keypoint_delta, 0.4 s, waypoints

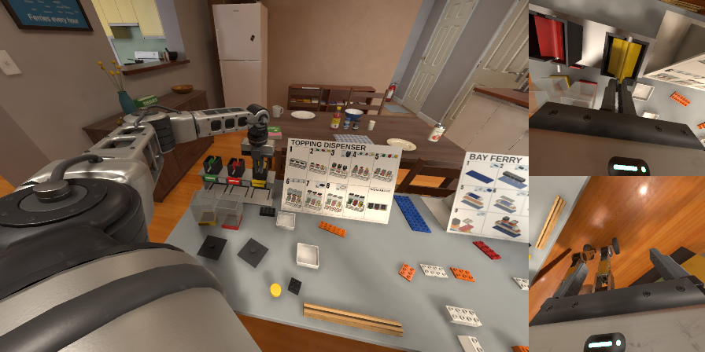R 347 319 -107, 0 100 0, 71 0 -71, 110. L -21 396 548, 0 100 4, 98 0 -17, 7. Base. Head 45 38. Camera 579, 0 61 79, 100 0 0

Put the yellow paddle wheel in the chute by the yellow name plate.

R500500500 L500516501493500499507500497 B500500500
